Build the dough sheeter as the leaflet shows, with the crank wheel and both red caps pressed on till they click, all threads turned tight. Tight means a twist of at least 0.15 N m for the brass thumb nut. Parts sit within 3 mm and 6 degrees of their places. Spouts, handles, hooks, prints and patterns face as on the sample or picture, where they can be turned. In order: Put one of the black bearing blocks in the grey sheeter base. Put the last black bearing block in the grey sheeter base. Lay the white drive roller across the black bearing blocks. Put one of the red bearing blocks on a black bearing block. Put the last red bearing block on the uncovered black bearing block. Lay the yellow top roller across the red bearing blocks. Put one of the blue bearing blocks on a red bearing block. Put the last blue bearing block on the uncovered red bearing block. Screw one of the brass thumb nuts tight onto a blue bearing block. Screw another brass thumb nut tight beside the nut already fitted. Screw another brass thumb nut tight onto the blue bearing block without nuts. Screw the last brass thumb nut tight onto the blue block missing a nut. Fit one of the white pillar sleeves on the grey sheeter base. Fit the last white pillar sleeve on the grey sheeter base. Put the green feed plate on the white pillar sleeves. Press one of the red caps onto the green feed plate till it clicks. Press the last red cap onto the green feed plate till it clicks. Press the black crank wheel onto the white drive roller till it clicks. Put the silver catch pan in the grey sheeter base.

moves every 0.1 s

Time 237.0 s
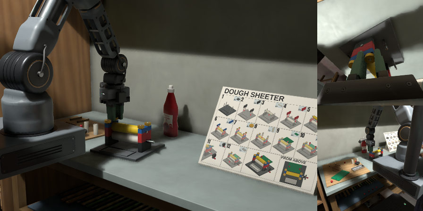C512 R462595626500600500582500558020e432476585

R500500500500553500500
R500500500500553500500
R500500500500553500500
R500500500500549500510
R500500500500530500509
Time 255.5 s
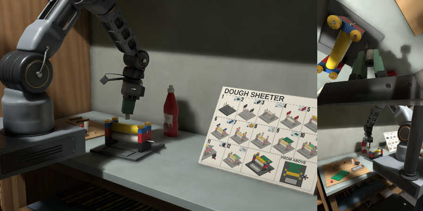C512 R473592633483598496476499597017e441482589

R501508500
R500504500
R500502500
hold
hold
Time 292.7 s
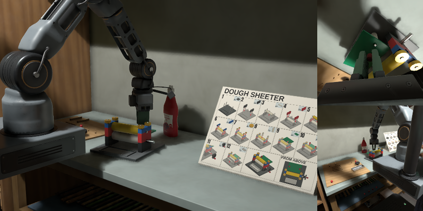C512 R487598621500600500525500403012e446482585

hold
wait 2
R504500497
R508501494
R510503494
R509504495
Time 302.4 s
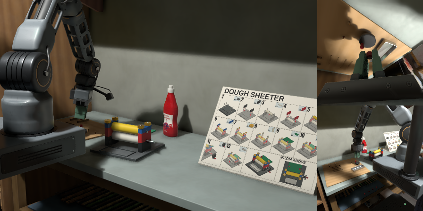C512 R430599647483598500499500400012e421481599

R552494485
R553494485
R553494485
R552495485
R547497486
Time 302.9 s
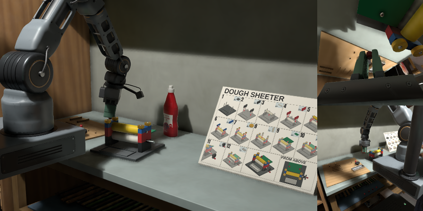C512 R458596638483598500499500400012e434481593

R541499488
R527503493
R514505497
R505504499
R503502500500501500500
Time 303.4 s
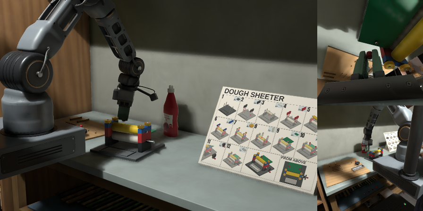C512 R468597635483599500499500400012e441484592

hold
hold
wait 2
R502500495
R505500491
R506502490
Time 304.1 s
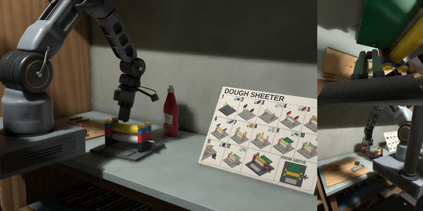C512 R469597633483599500498500400012e441483591

R505505491
R503507494
R501508498
R500508500
R500507500
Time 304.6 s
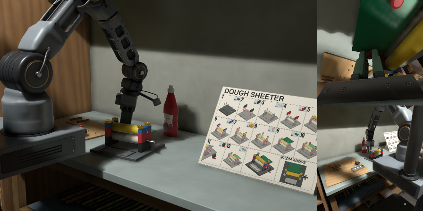C512 R471601631483599500498500400012e444485591

hold
hold
hold
R501504500
R501507500
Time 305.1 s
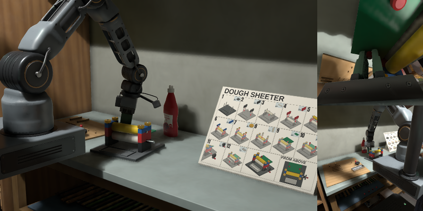C512 R470603631483598500499500400012e444486592

R501509500
R501511500
R501512500
R501510500
R501506501
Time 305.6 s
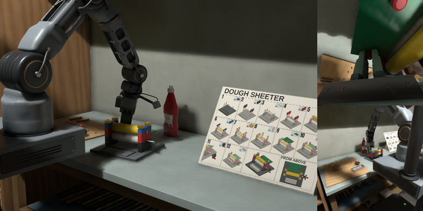C512 R470603631483598500499500400012e445486592

R501502501
R501499500
R501497500
hold
hold
R501497501500500499511
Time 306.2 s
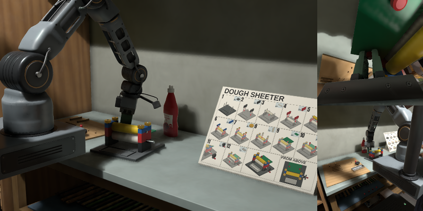C512 R470603631483598500498500400012e444486592

hold
hold
hold
hold
hold
hold
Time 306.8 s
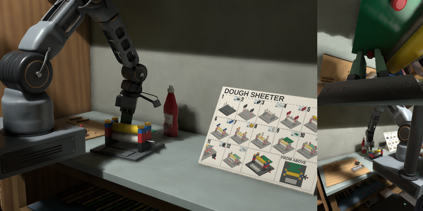C512 R471602631483599500498500400023e444486592

hold
R500497499
R500490499
R500479500500501501500
R499466502500503501500
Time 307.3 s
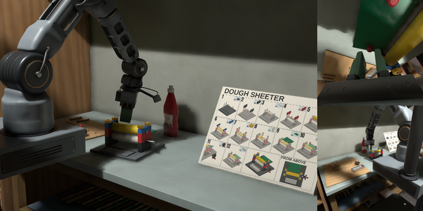C512 R471596631483598500497500400023e442483590

R497461508500506502500
R494465518500510503500
R491479530501513504533
R487495541501515505500
R484507545501516506500
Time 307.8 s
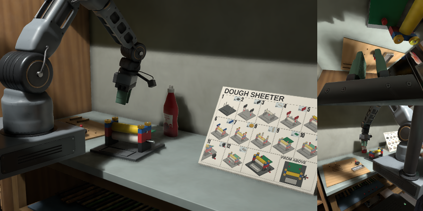C512 R466584646477597506475500403023e437480589

R482512542502517505500
R477514534502518505500
R472515524503518505500
R467515512503517504500
R462514499503517504500
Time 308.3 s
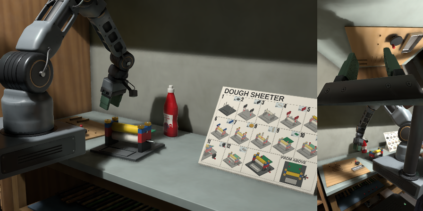C512 R453591659473595517448500414056e435485597

R457513490504517504500
R456513483504516504500
R459513481503514504500
R465514483502512503500
R475513487502509502500
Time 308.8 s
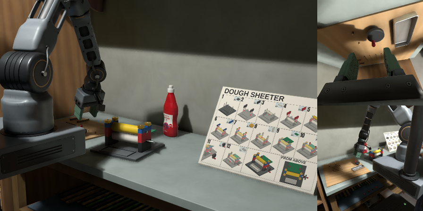C512 R429599651473591531425500434056e426480595

R486510492501505501500
R494507496500503501500
R498504499
R499501500
hold
hold
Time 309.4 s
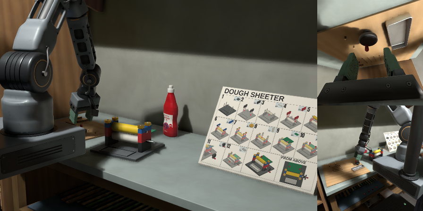C512 R427602649474591532423500437056e425480597

R499508501501499500500
R499516501
R500523500
R500525500
R500521500
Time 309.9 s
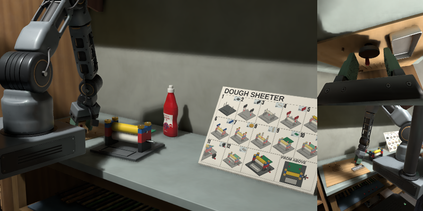C512 R426612650473591533423500436056e428486603

R500513500500500500476
R500506500
R501502500
hold
R500500500
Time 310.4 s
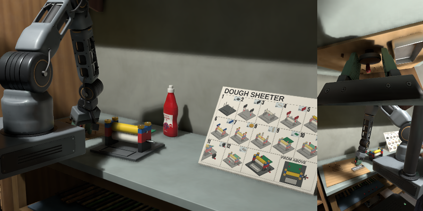C512 R427614649473591533423500436044e429489605

hold
hold
hold
hold
R500493500499501500500
R500484500498502499500
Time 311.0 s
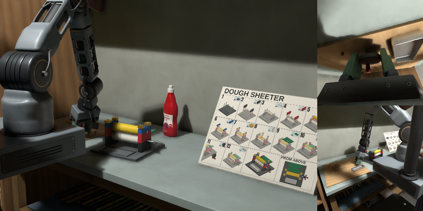C512 R427612650474591532423500437043e428488604

R502470499496506499500
R503460497493510499500
R507458494491513499500
R511463492490515499500
R516471489489516499500
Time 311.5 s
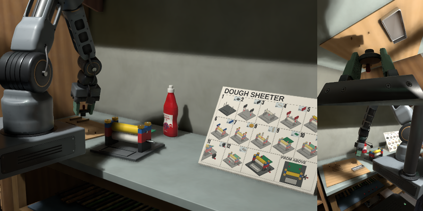C512 R430592647482595524411494455043e422476591

R518478487489516500500
R520483485489516501500
R521487484489516501500
R522491483490516502500
R522494483490516503500
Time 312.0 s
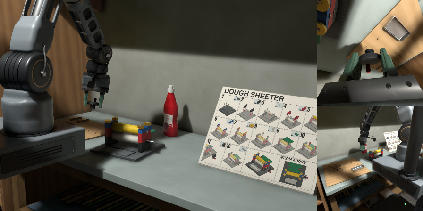C512 R442585638484598510402486485043e423472583

R522495483490515503500
R523496483490515503500
R523497482490515504500
R523497482490515505500
R522497482491516506500
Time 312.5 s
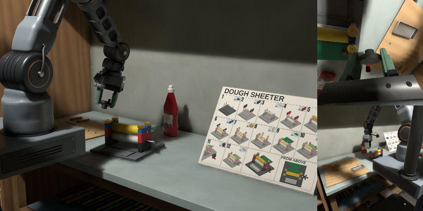C512 R454583629477597497404478517043e429473582

R522497482492516506500
R522497483492515507500
R522496483492515507500
R522496483493515507500
R522496483493515508500
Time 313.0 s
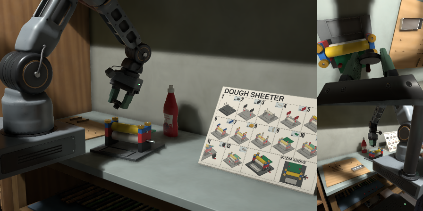C512 R466581619463592492417470547043e438476580

R522497484494515509500
R522497484494515509500
R522496483495515509500
R522496484496515509500
R521496485496515509500
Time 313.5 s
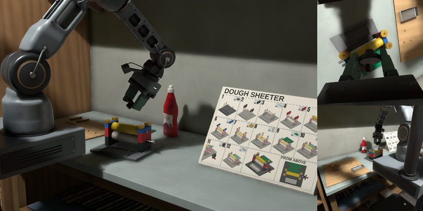C512 R478579610445584497440464571043e449481578

R521497485496515510500
R521498485497516510500
R520500486498516510500
R519502487499515510500
R519505488500515510500
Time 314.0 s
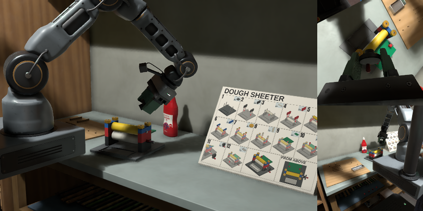C512 R489579602432572512471458586043e460488573

R518507489501515510500
R516510490501515510500
R515513492501516510500
R514516493502516510500
R512520493503515510500
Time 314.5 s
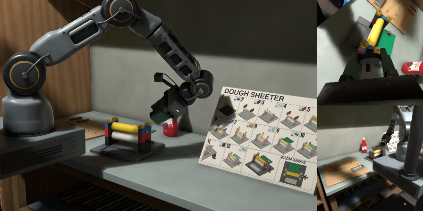C512 R498586597426557535506453588043e471499566

R510524495503515510500
R509529497504516510500
R507533498505515509500
R504535499504514508500
R502534501504512506500
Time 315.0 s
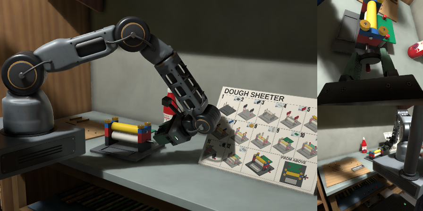C512 R501603596430541559537451579043e481515560

R500525501503509504500
R500515501502505502500
R500507500501502501500
hold
R500500500
hold
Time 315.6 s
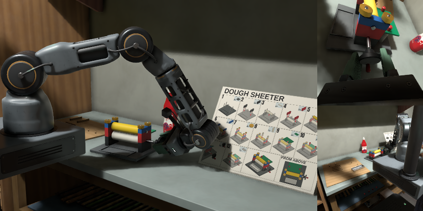C512 R501609596433537565544450574043e483522559

hold
R498500501
R496500503500501500500
R494500504
R493500503
R493500504
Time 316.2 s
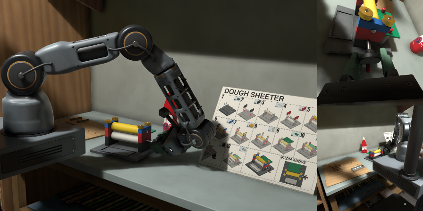C512 R499609597434537565545450574043e483521559

R494499504
hold
R499500501
hold
hold
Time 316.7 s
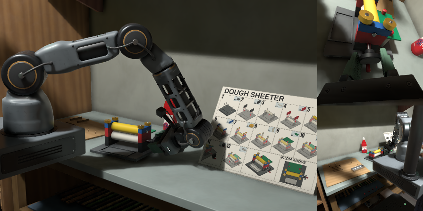C512 R497609598434537565545450574043e482520560

R497500501
R495500503
R495499504
R494500504
hold
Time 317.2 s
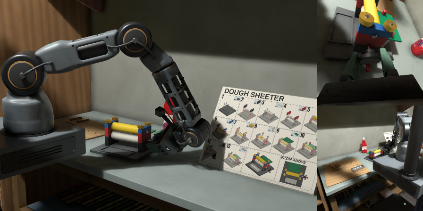C512 R496609599434537565545450574043e482519561

hold
R497500502
R499500501
R501500500
R502500499
R503500498500500500500
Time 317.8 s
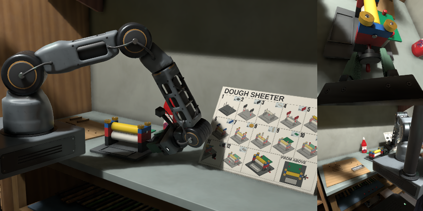C512 R496609599433537565544450574043e482520561

R504500498
hold
hold
R500499500
R498499501500501500512
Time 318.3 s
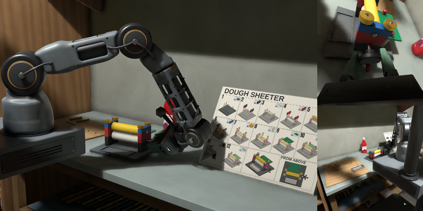C512 R497609599433537565544450575043e482520560

hold
R499500501
hold
hold
hold
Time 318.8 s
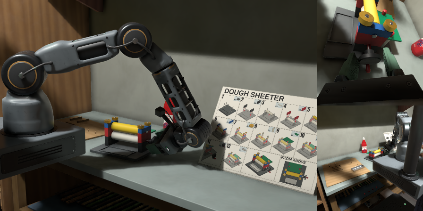C512 R496609599434537565545450574055e482519560

R501499499
R505497495
R509493491
R511483489499500499500
R511472490498501498500
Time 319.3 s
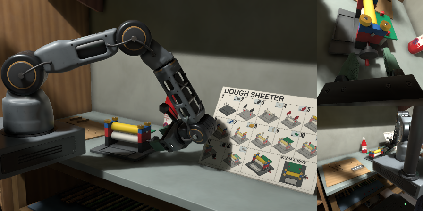C512 R500603595434538565545450574055e482518558

R507460493496502497500
R502451498495502496500
R493449504493503494500
R483455510491504493500
R469470516489505492500
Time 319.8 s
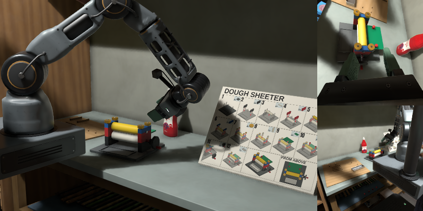C512 R497579597443554563544456578055e469493558

R459486521488506492507
R453499524488506492500
R452507524488505492500
R453511524489505493500
R453513524489505494500
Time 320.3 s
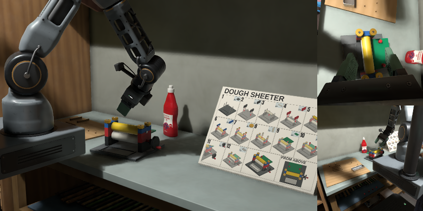C512 R471581610459574554547467582062e447475565

R453514523489504494500
R453514523488504494500
R453513523488505494500
R453513523489505494500
R453513523489505495500
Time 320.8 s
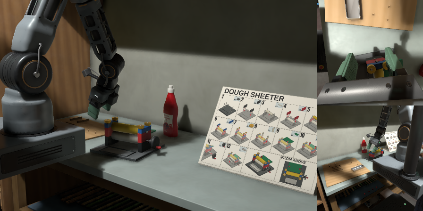C512 R446588623473588539551479583062e431470573

R453513524488505495500
R453513524488505495500
R453513524488505496500
R453514524488505497500
R454515523489505497500
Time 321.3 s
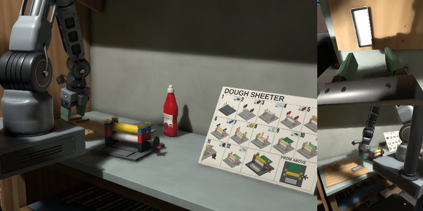C512 R420596636483597520558493581062e418472585

R461520520490504497500
R470524515492503498500
R483521509495502499500
R494515504
R499508501
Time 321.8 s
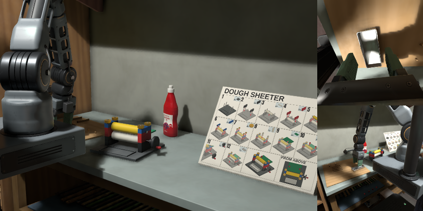C512 R409606641487599511561499579062e412479599

R500503501
R500501500
hold
hold
hold
R500504500
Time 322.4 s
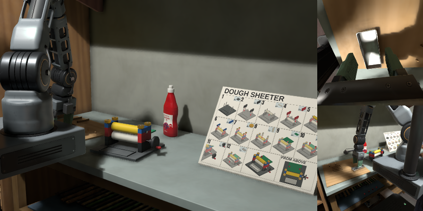C512 R409607641487599511561499579062e412480599

R500509500
R501514500
R501516500500499500500
R500513500
R500508500500500500496
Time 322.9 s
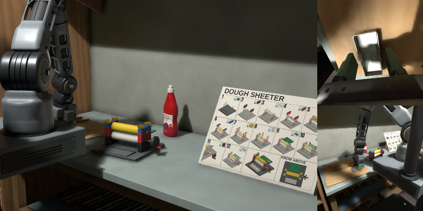C512 R409613641487599511561500580062e412485604

R500504500
R500502500
hold
hold
R500500500500500500496
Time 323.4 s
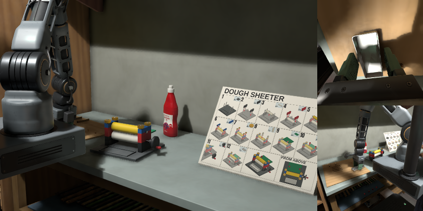C512 R409614641487599511561500579054e412485605

hold
R500500500500500500496
hold
R500500500500500500496
hold
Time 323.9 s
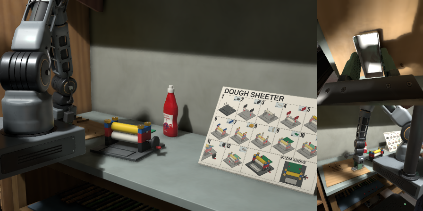C512 R409614641487599511561499579046e412486605

R500500500500500500496
R500499500
R500493500500500500496
R501485499
R502473498
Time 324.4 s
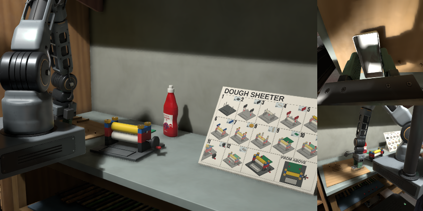C512 R409610641487599511561499579045e412483603

R504462496500499500500
R513459489
R523463481501499500500
R531474474501498499500
R535484469500498499500
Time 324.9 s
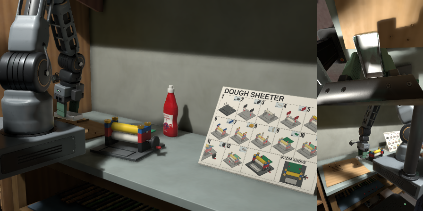C512 R420591632487598512559498581045e415471584

R538491468500498499500
R539493467500498499500
R539494466500498499500
R539494466501498499500
R540494466501498499500
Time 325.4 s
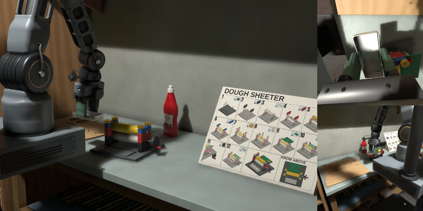C512 R441587614487598513556496583045e420467570

R540494466500498499500
R539499467500498499500
R538506468500498499500
R533520473500498499500
R525534480501498499500
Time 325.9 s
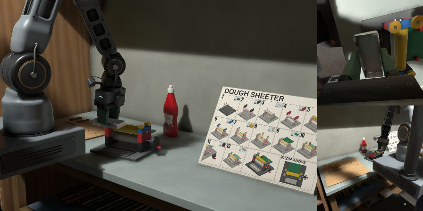C512 R460591597488598514553495585045e429467566

R514540488500498499500
R507537494
R502526498
R500515499
R500507500
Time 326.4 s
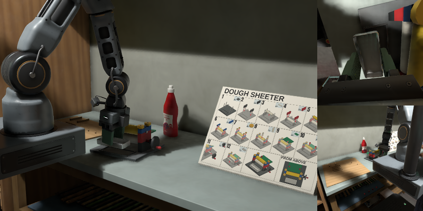C512 R462606595488598513551494586045e444476573

R500503501
R500501501501500500500
hold
hold
hold
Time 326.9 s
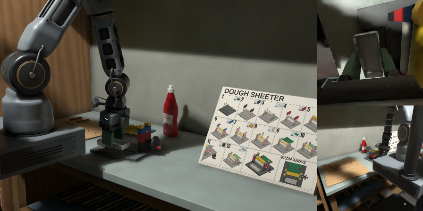C512 R463606595488598514551494586045e445477574

R502502503499500499500
R505503507499500498500
R507505510498500497500
R507506510498500497500
R505507507499500498500
